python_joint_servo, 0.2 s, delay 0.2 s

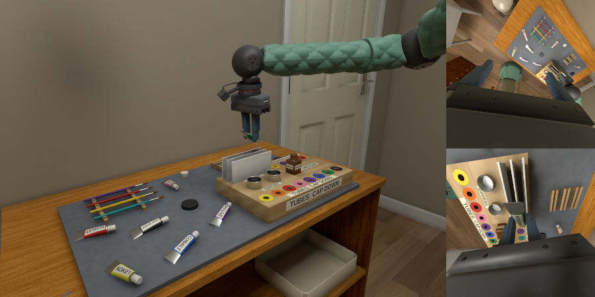R joints 26 65 -40 114 62 -93 -31, 628 -461 178, -2 -7 -100, 94 -35 1, 22. L joints 106 20 -90 82 -76 97 -117, 840 -37 625, 0 0 -100, 0 -100 0, 110. Torso joints 873. Camera 327 302 403, 44 -84 -31, -89 -45 -3
right.servo_j([0.459, 1.135, -0.691, 1.995, 1.083, -1.618, -0.546])
right.gripper.move(0.022)
left.servo_j([1.849, 0.351, -1.565, 1.438, -1.329, 1.700, -2.037])
left.gripper.move(0.110)
torso.move(0.873)

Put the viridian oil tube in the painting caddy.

right.servo_j([0.144, 1.395, -0.514, 2.125, 1.243, -1.151, -0.155])
right.gripper.move(0.020)
left.servo_j([1.847, 0.351, -1.566, 1.434, -1.330, 1.699, -2.042])
